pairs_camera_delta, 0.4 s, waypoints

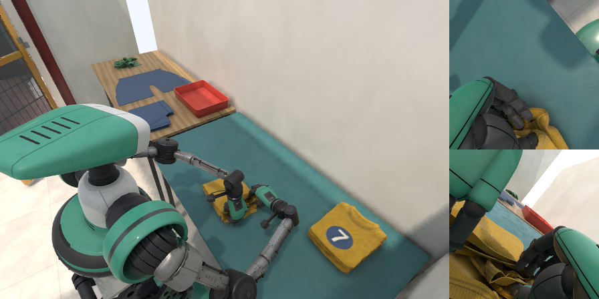R 131 219 1071, -29 30 91, -45 -88 15, 17, tips 15 32 124, 21 64 125, 4 65 125, -13 64 122, -28 64 110. L 13 270 1012, -29 33 90, -47 -87 17, 15, tips 15 -33 123, 21 -65 126, 4 -61 124, -13 -64 122, -28 -66 110. Base. Camera 1717, -2 -75 -66

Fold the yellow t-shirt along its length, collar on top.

R: position x=+28 y=+12 z=-48 grip=+8 thumb thumb_x=+0 thumb_y=-6 thumb_z=+1 index index_x=+0 index_y=+2 index_z=+0 middle middle_x=+0 middle_y=+2 middle_z=+0 ring ring_x=+0 ring_y=+3 ring_z=+0 little little_x=+1 little_y=+5 little_z=+0 | L: position x=+28 y=+12 z=-49 rotation rx=-0.1 ry=+0.0 rz=+0.0 grip=+10 thumb thumb_x=+0 thumb_y=+6 thumb_z=+1 index index_x=+0 index_y=-1 index_z=+0 middle middle_x=+0 middle_y=-6 middle_z=+1 ring ring_x=+1 ring_y=-4 ring_z=+0 little little_x=+1 little_y=-3 little_z=-1 | base forward=+0 left=+0 turn_left=+0.0
